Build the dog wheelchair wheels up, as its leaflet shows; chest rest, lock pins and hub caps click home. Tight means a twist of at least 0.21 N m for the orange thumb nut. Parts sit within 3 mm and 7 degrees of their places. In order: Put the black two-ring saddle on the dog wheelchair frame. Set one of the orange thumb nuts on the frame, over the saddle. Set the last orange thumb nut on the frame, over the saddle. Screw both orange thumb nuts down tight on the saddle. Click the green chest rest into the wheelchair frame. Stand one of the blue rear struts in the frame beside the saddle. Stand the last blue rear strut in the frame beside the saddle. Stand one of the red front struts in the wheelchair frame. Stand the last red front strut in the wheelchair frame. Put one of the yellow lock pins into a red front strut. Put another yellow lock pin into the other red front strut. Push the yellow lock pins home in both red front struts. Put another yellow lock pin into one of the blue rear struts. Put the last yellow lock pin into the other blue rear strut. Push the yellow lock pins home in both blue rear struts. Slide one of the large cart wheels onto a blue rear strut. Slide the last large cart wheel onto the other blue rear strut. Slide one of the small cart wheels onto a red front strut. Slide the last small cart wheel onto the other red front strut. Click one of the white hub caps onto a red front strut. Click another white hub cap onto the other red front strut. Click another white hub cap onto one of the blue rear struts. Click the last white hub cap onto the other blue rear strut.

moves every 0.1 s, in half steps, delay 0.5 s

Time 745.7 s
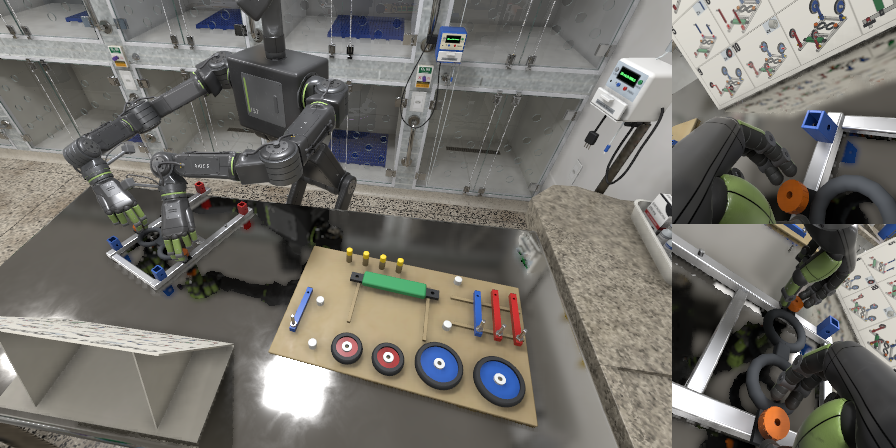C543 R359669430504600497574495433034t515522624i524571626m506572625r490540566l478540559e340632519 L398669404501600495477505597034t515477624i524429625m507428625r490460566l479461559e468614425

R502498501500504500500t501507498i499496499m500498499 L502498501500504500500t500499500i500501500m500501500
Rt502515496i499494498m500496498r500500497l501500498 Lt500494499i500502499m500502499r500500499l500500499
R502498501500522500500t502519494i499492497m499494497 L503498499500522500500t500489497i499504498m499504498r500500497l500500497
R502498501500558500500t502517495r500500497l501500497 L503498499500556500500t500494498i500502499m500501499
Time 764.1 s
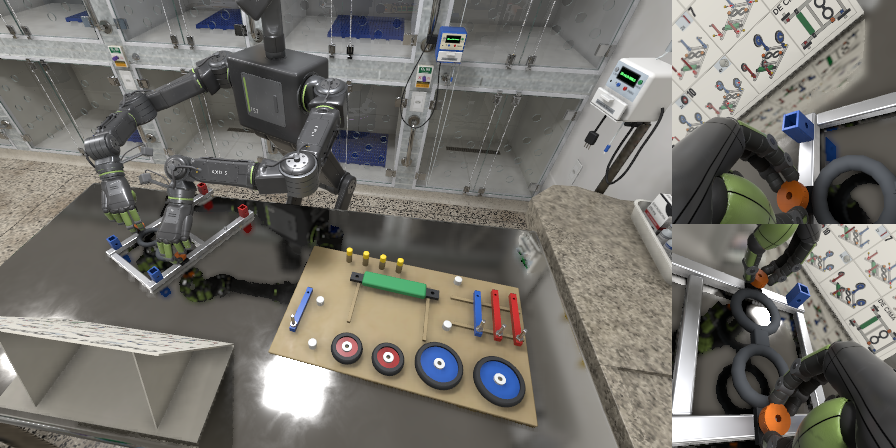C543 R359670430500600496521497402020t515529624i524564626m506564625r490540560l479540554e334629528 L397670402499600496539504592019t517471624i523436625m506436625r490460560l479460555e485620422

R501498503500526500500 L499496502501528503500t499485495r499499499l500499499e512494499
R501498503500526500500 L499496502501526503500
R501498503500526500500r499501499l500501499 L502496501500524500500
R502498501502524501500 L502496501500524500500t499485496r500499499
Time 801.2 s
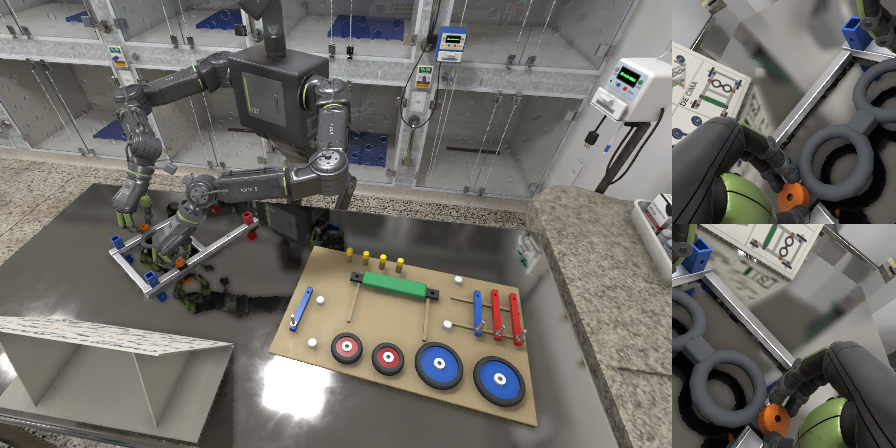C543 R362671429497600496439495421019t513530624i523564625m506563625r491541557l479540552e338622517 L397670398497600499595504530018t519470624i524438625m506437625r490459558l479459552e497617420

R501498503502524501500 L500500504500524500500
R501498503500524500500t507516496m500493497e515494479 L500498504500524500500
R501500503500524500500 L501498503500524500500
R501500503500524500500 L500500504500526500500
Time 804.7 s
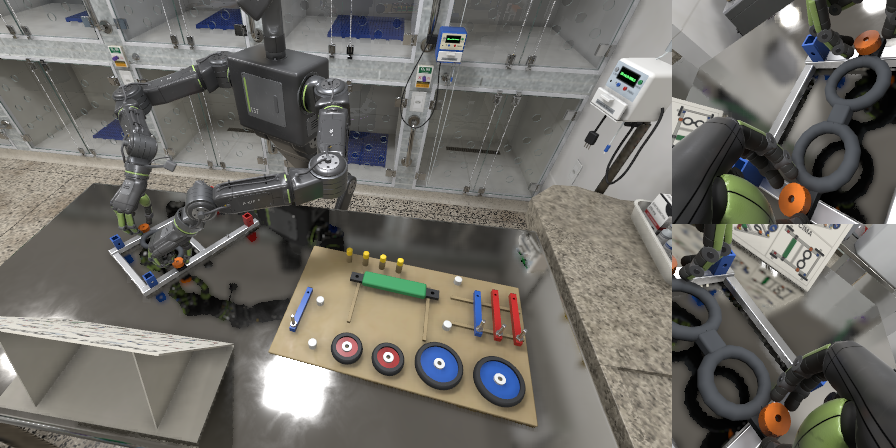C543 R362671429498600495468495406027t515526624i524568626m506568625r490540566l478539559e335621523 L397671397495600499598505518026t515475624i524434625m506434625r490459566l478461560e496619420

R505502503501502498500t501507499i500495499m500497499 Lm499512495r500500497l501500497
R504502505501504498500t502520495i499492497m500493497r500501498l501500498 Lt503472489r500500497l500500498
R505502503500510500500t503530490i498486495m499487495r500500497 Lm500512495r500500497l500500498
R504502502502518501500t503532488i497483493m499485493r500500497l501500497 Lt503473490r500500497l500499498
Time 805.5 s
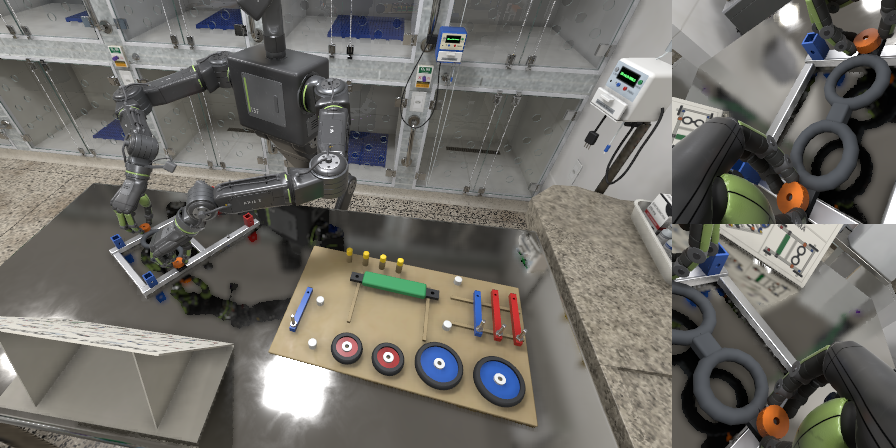C543 R362671429498600495461495408020t514527624i524563626m506562625r490540564l479539558e336621522 L397671397496600499598504518018t515471624i523438625m505437624r490460560l479461555e496619420

R501500503500538500500 Li498510497r499499499l500499499
R501500503500536500500t511529489m499483492r500501498l500501498 Lt501478493
R501500503503536499500e522500471 Lt501479493i498509497m500509496r500499499
R500500504503538499500t515530489r499501498 Lt501480493r500499499
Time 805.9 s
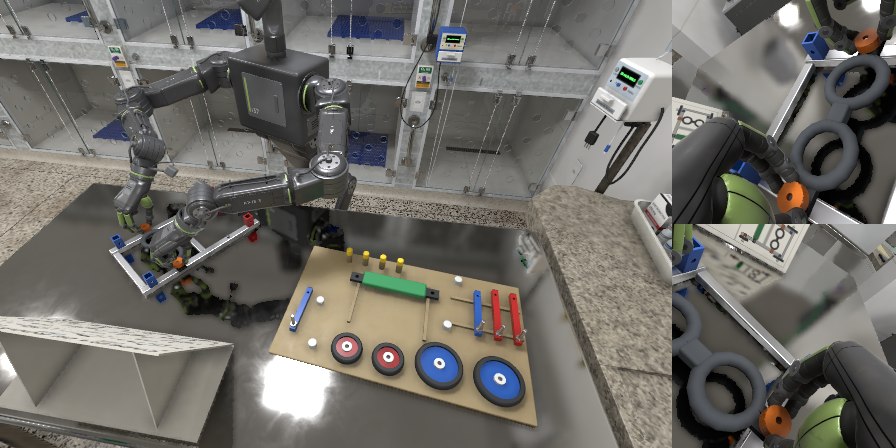C543 R363672429497600496441495420018t510528624i524561625m506562625r490540560l479539555e338622517 L397671397496600499598505518018t515471624i524438625m506437624r490459557l478459552e496619420

R501500503500538500500 Li499508497
R504500502500534500500t517530488m497484492r499501499l500501499
R504500502500526500500
R504500502500518500500t519529488m497483492r500502499l500501499 Lt502477492i499510497m499510496
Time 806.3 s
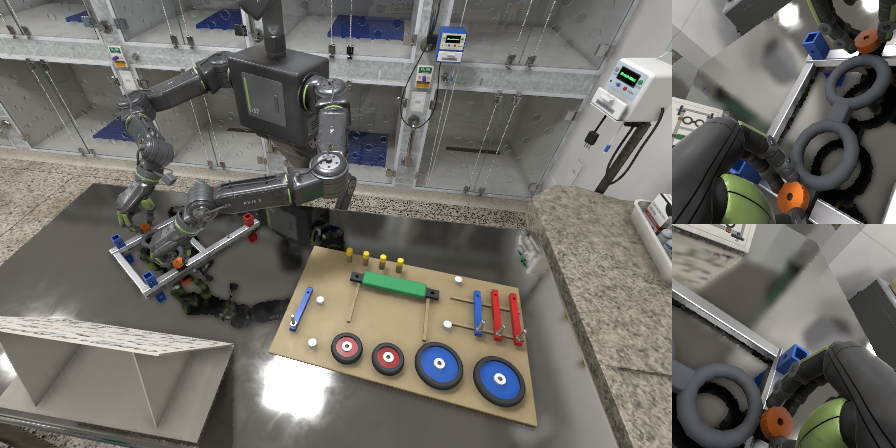C543 R363672429497600497423495436017t507529623i525560625m508562625r491541558l479540553e343622511 L397671397495600499598505518019t515471624i523438625m506437624r490458556l478458551e496619420

R503500499500514500500 Lt502475492m499511496
R503500499500512500500t521529488 Lt502475491i498511497
R503500499500512500500
R503500499500514500500t522529488i496485494 Lt502477492i498510497
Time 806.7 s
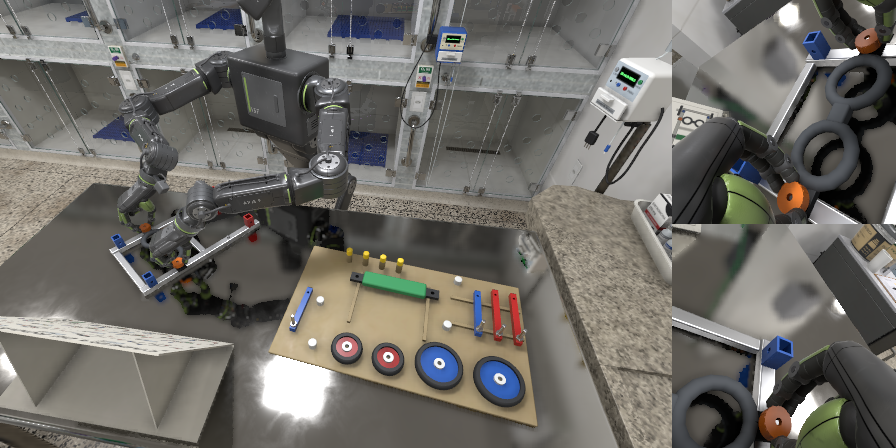C543 R363672429496600498409496458015t506530623i524560625m508561625r490541557l478541552e347624506 L397671397496600499598505518019t515471624i523438624m506437624r490457556l478458551e496619420

R503500499500514500500 Lt502478493m500510496
R503500499500514500500 Lt502479493i499509497
R503500499501512498500 Lt502480493m500509496
R503500499499512497500e510498489 Li498508497
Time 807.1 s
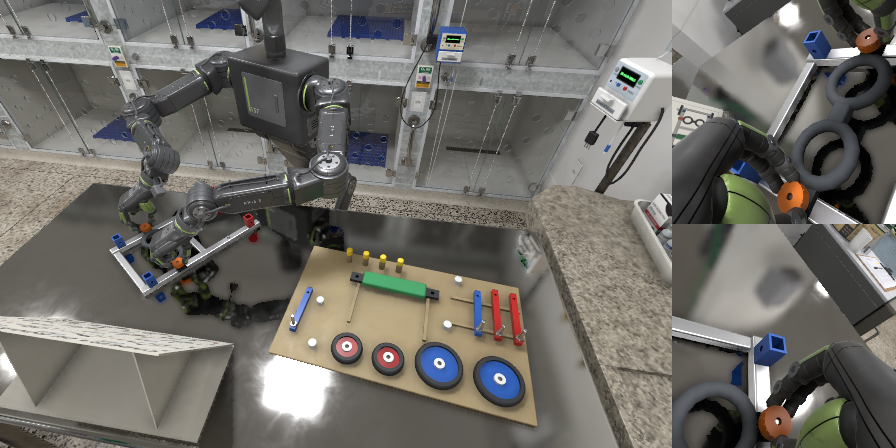C543 R363672429495600499405495469015t507531623i524560625m507561625r490543556l478541551e349624504 L397671397496600499598505518018t515471624i524438625m505437625r490457556l478458551e496619420

R501498503500498500500 L501498503500500500500t502481494
hold
hold
R500498500
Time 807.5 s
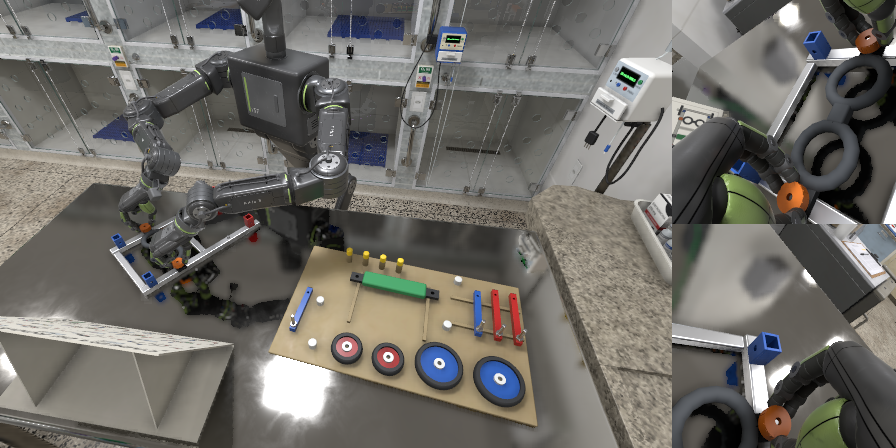C543 R363672429495600499403495477015t507530623i523560625m507560625r490543556l478541551e351625502 L397671396495600499598505518019t515471624i524438625m506437625r490457556l478458551e496619420

hold
R500498500499498502500t515524492i498487496m498487494 Lt502485496i499507499m500507498
R500498500499474502500t506508499i499496499m499496499 L499498502500498500500t500495499i500502499m500502499
R500498500498452499500t500499500i500501500m500501500 L501498503500496500500t500501500i500499500m500499500
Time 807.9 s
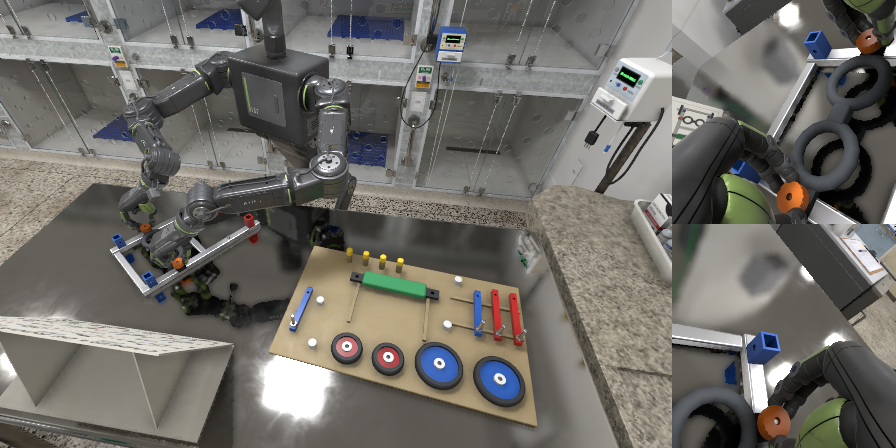C543 R363672429495600500403496476016t508530623i523561625m507560625r490543556l478541551e351624502 L397671396496600499598505518019t515471624i523437625m506437625r490457556l478458551e496619420

R499498502498464499500t500497500i500503500m501503500 L501498503t500503500i500497500m500497500
R501498503500480500500t500496500i500504500m501505500 Lt500505500i500495500m500495500
R504496502500462500500t503493500i500509499m500511500r500498504l500500503 L500498500t501505500i500493500m500494500r500500503l500502504
R504496500498432499500t505495500r500499503l500499503 L498500499i500492500r500501504l500501503
R504496502498416499500t505498501i500504500m499505501r500498506l501498506 Li500493500m501498500r500502507l501502505
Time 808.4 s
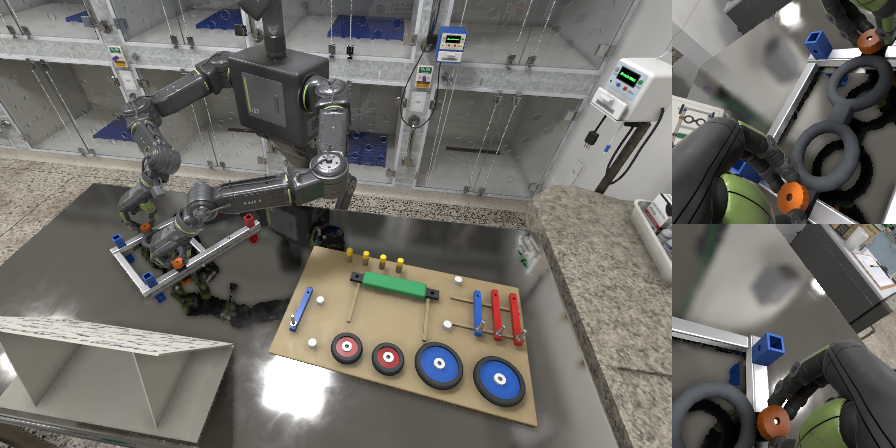C543 R363672429495600499409495458018t508528624i523562626m506560625r490543556l478541551e347623506 L397671396495600499598505520021t514472624i523436625m506435625r490457556l478458551e496619420

R500496504498414499500m499501500r500500504l501499503e460488561 Li500495501r500501504l501500503
R498498504498414499500t502501500r500500504l500500503 Li501497501r500499503l500500503
R499498502498420499500t501501500r500500502l500500502 L501500503500494500500r500500502l500500502
R500500500498450499500i501500500r500500502 L502500501500468500500i501500500r500500502e500504500
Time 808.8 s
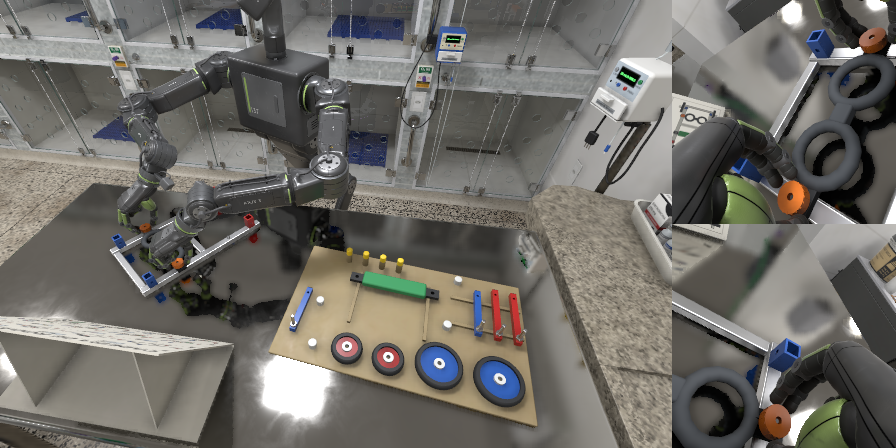C543 R364672429496600497428495431034t511522624i523570625m507570625r490542559l478541553e341623513 L397671396495600499598505520033t515478624i523429625m506429625r490458558l478460554e496619420

Rr500500502 L503498499501442498500t500499500i500501500l501500501
Rl501500501 L504498500501428498500r500501501l501500501
R505500503500500500500r500499501 L502496501498420499500i500503500r500501501
Rl500499501 L501496503497414501500r500501501l500501501
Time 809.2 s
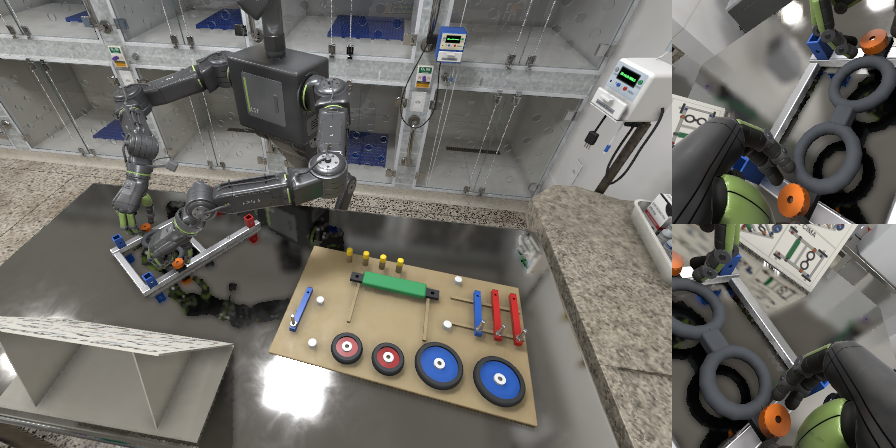C543 R363671429499600495487495401034t514522624i523571625m506571625r490541564l478540558e334621525 L396671396495600499597505525036t515478624i524425625m507429625r490459564l478460558e496619420

Ri501501500 L501496503498408499500i500502500
L501496503500404500500
L500500504498404499500e410506519
L503502504498412499500
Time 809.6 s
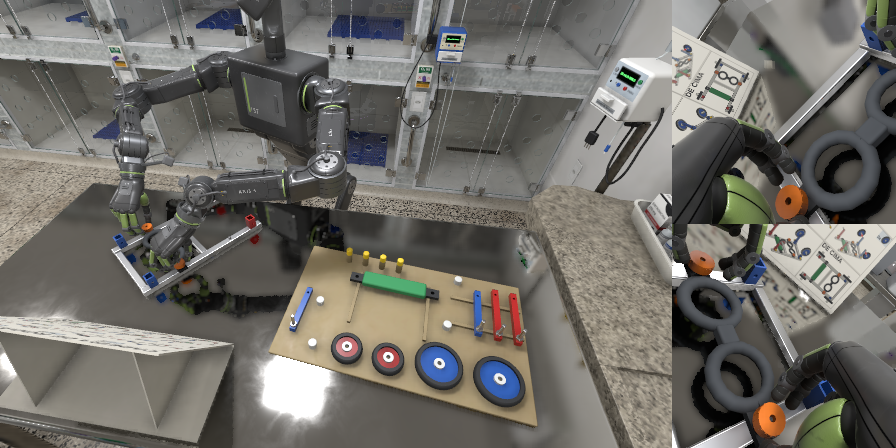C543 R363671429499600495491495401034t514522624i523571625m506571625r490541566l479540559e333621526 L397671396497600498574504567035t515478624i524427625m507429625r490459565l479460559e494619421

L500500504498448499500t503500501
L498500504501482498500
Lt508501501
Lt509502501
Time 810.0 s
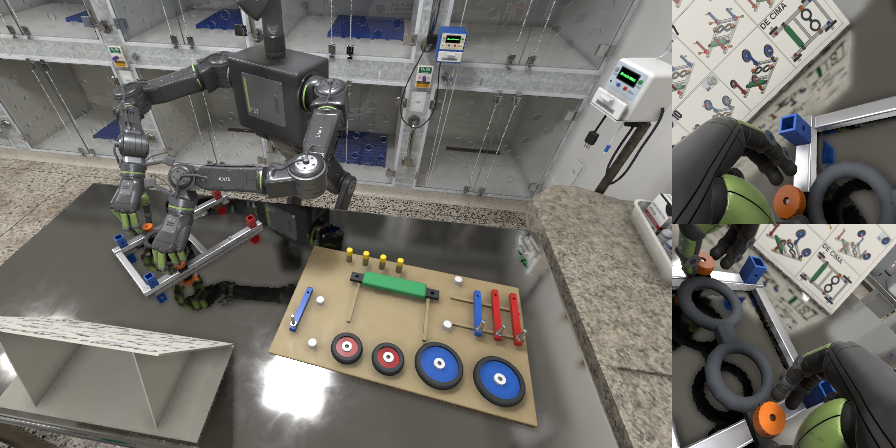C543 R363671429499600495491495401034t514522624i524571625m506571625r490540566l478539560e333621526 L397671396499600495505505600033t511477624i524429625m507429625r490460566l479461560e479621423

Rt501505500i500496500m500496500 Lt507495501i500505500m500504500
R508502502503500499500 L501502503t506495500
R514504503t500505500i500496500m500496500 L504502500500502500500t506494500i500505500m500504500
R512504504t500504500i500496500m500496500 Lt505494500i500505500m500504500
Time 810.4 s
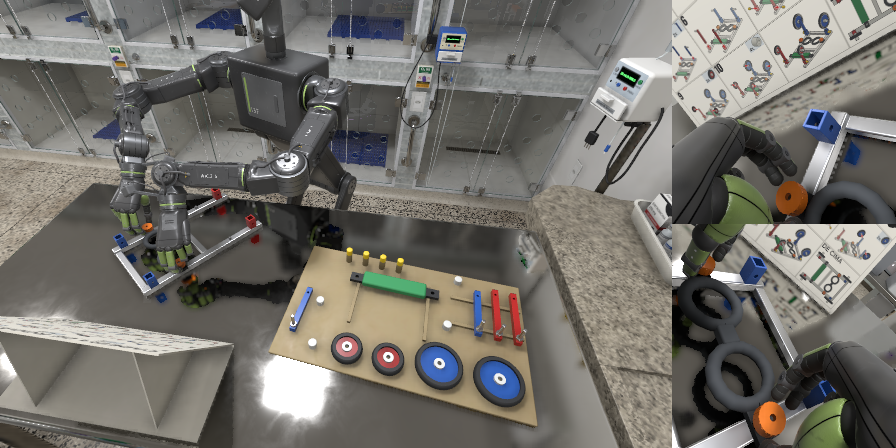C543 R363671429499600495491495401034t514522624i524571625m506571625r490540566l478539560e334621526 L398671396501600495489505599033t509476624i524429625m507429625r490460566l479461560e472621425

Rt500499500i500496500m500496500 L503500499500504500500t504500500i500505500m500504500
Ri500496500m500496500 Lt504501500i500505500m500504500
Ri500495500 L500500500t504492498i499503499m500502499
Rt501508498i500497499m500498499 L499500502500502500500t504479494i498507497m499506497r500499498l500499498
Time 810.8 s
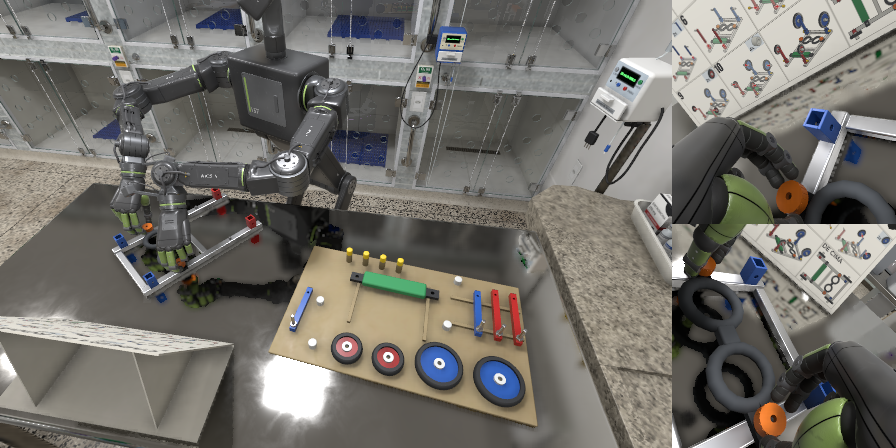C543 R364671429500600495490495401027t515526624i523569625m506567625r490540566l478539560e334621525 L398671396501600495489505599025t511473624i524434625m507433625r490460566l479461560e473622425

Rt502520495i499492498m500493497r500500498l501501498 L501500503500506500500t506468489i498512495m499510495r500500497l501500497
Rt503530489i498487495m500488494r500500497 L502498501499514502500t506468488i498514495m499512495r500500497l501499497
Rt503530489i498486495m500487494r500500497l501501497 L501498498501522503500r500500497l501499497
Ri498485495m499486494r500500497 L501498498502528501500r500500497
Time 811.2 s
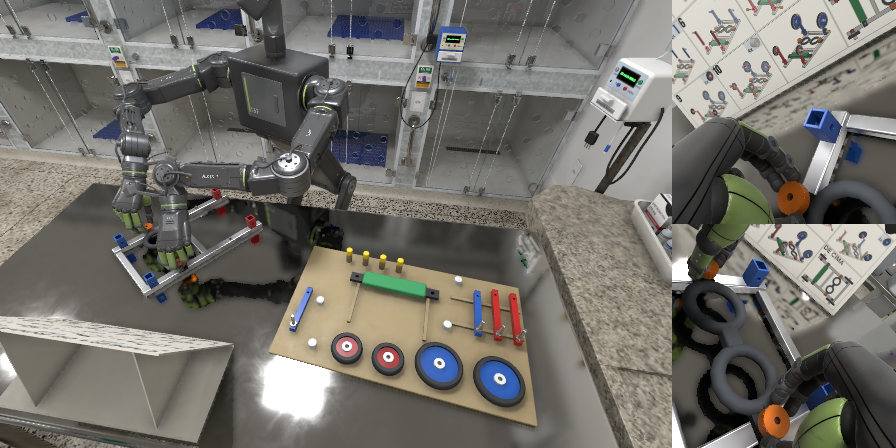C543 R365671429500600495490495401024t515526624i523566626m506563625r490540566l478539560e334621525 L398671396501600495491505599022t512474624i524438626m507436625r490460566l479461560e473622425

Rr500500497l500500498 L500498500500532500500r500500497l500500498
Rt503528489i499486496r500500497l500500498 L500498500500534500500t504471488r500500497l500500498e529492492
Rt503527490i499487496m500488495r500500497l500500498 L500498500500536500500
Rt503525491i499488497m500489495r500501497l500501498 L499498502500536500500t501471489i497516494r500499498l500499498
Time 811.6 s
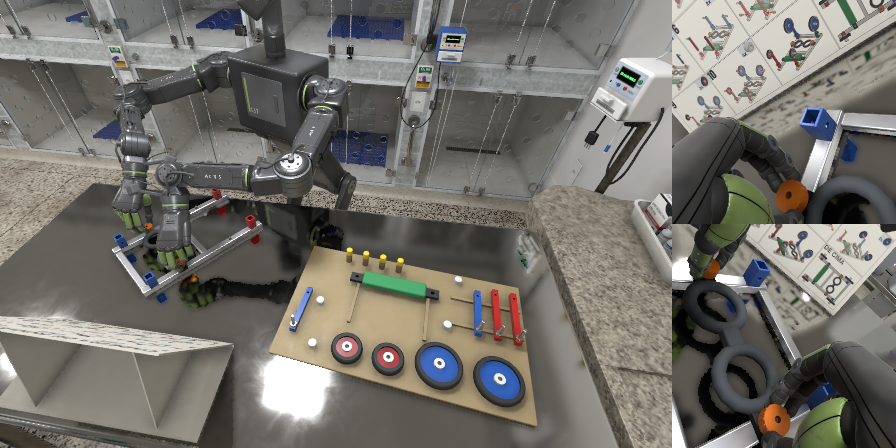C543 R365671429500600495490495401019t515530624i523565625m506563624r490540563l479540557e334621525 L398671396500600495501505600018t512470624i524437625m506437624r490460562l479460556e476622424

Rt503524491i498490497l500501498 L499498502500534500500
Rt502522492i498491497m500490496r500501498l500501498 L499498502501534503500
Rt502521493m500491496r500501498l500501498 L499498502501534503500t498473489i499519493m501508496r500499498l500499499
Rt502520493 L498498504500526500500
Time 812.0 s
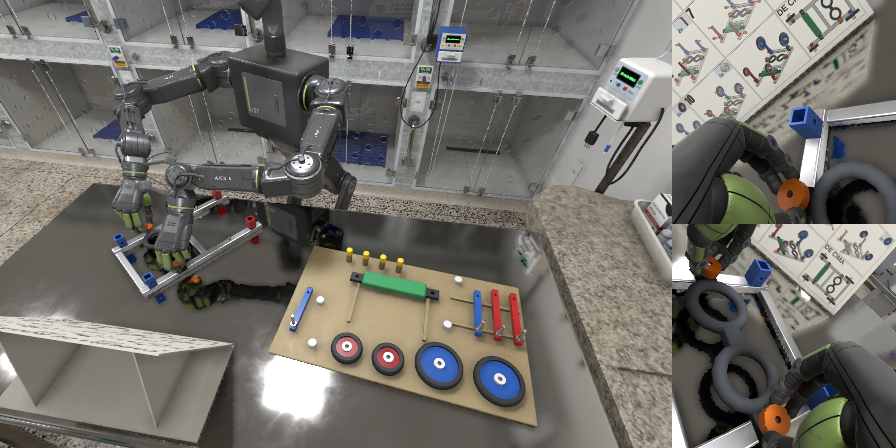C543 R365671429500600495490495401018t515530624i524564625m505562624r490540560l479540554e334620525 L398671396499600495526505597017t515469624i524436625m505438624r490460559l479460553e483620422

Ri499491498r499501499 L497498505500516500500t495473489r499499499
Rt502521493r499502499 L497498505500514500500
R501498503500500500500t502522493 L499498502500498500500t494473489m500507497r500499500
hold
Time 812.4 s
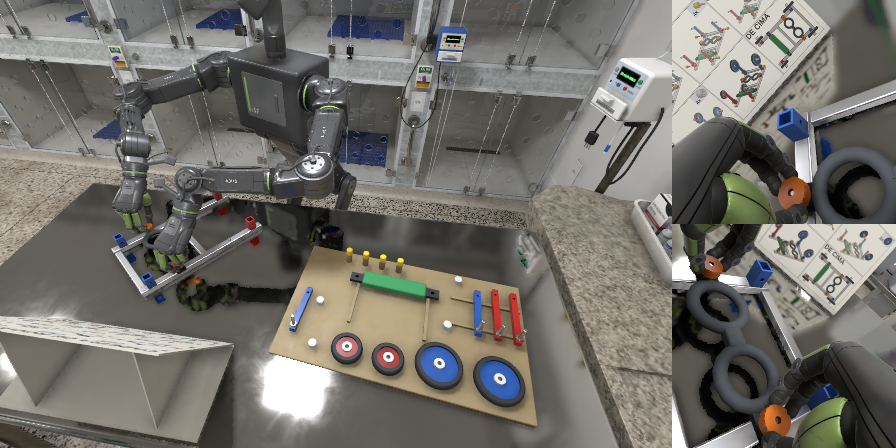C543 R365671429500600495490495401019t515530624i524564624m505562624r490541557l478541552e334621525 L398671395498600496549505587016t518469624i523434626m505440624r490459557l478459552e489621421

Lt493473488m500506497
hold
hold
R500500500500498500500t501516495i499493498m500494497 L501498503500472500500t496481493i498514496m500505498
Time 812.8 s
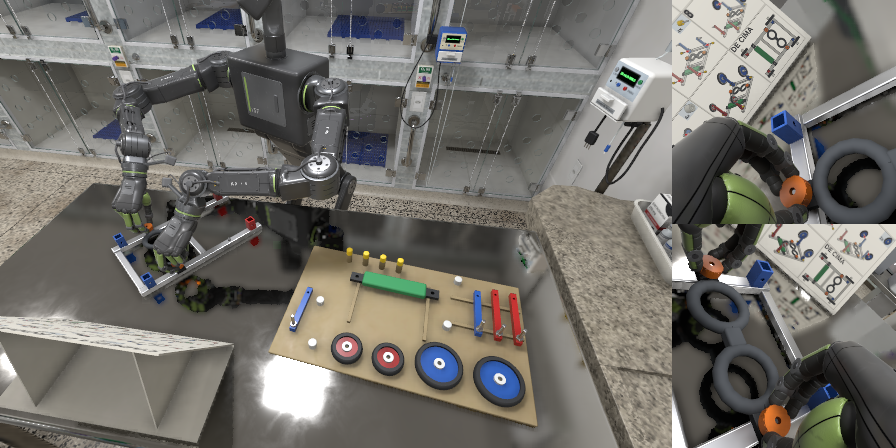C543 R365671429500600495490495401019t515529624i524564625m505562624r490543556l478542551e334620525 L398671395498600496554505584016t517469624i524434626m506440624r490458556l478458551e490621421

R500498500500496500500t500505499i500498499m500498499 L501498503500448500500t499494498i499504499m500501499
Rt500499500i500501500m500501500 L501498503500462500500t501502500i500499500m500499500
Rt500497500i500503500m500503500 L501496503t502504500i500496500m500498500
R502496501t499495500i500505500m500506500 L504490502t503506500i500494500m500496500
R504492502t499489499i500513500m500513500r500499502l500500503 L505484503t502519500i500483499m500481500r500502504l500500503
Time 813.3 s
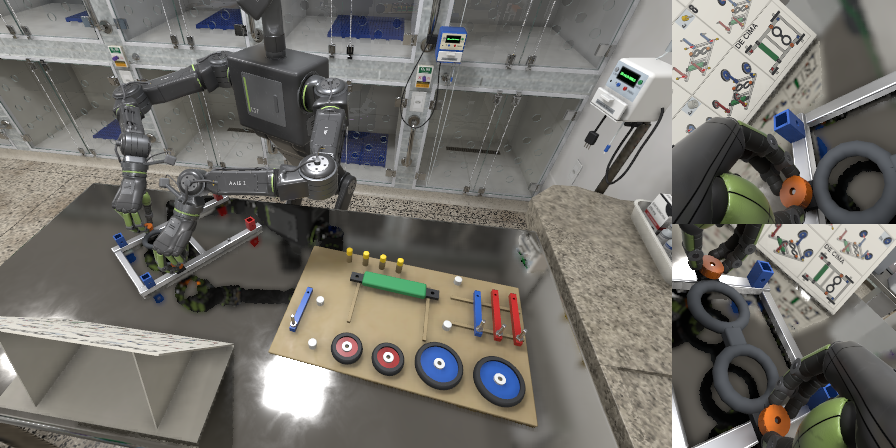C543 R365671429500600495490495401019t515529624i524564625m505562624r490543556l478542551e334620525 L398671395498600496549505587016t514468623i524434626m506439624r490457556l478458551e488621421

R503488504t500491500i500510501m501510501r500498506l501498505 L515472501t501525501i499478500m500472501r500501504l501502505
R501488503i500505500r500499504l500499503 L529458497m500479501r500501507l501503504
R502486501t500499500r500499506l501498504 L556452495r500501505l500502504e546470490
R502484501m500501500r500499505l501499504 L584452493501500498500i500499500r500501504l500501504
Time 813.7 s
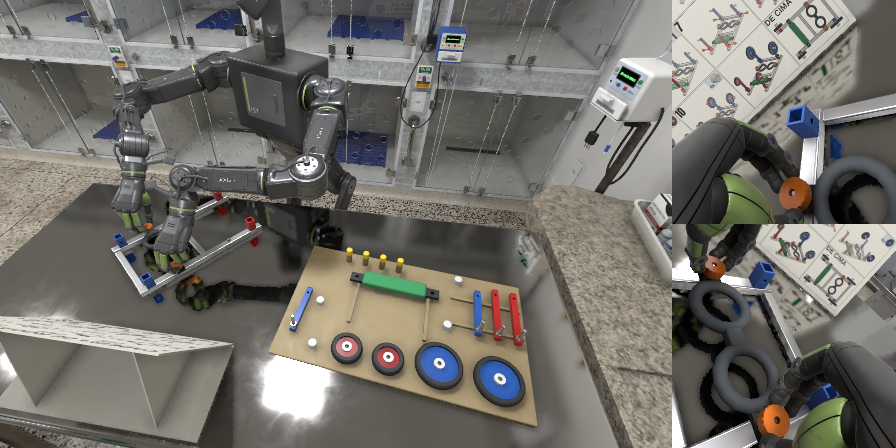C543 R364671429500600496492496400024t515526624i524566625m505564624r490543556l478542551e334620525 L398671395499600495529505596023t514472623i524432626m507436624r490457556l478458551e484622422

R503482504l501499503 L606458491l500500502
R501480507l500500502 L617466490503498499500r500500502l500500502
R498478513500502500500r500500501 L622474490
R494476521502506501500 L622480490e613484524
